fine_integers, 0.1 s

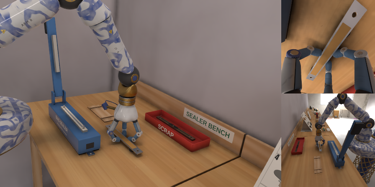R 517 -124 7, -1 0 -100, 100 0 -1, 30, tips 0 -26 133, 18 12 132, -18 12 132. Base. Camera 57 -813 490, 57 75 -33, 81 -57 9
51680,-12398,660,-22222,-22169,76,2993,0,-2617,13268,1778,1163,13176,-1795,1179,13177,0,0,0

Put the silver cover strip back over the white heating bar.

51682,-12399,672,-22224,-22169,75,1452,0,-2183,13069,1482,844,12990,-1454,789,12962,-16,16,1
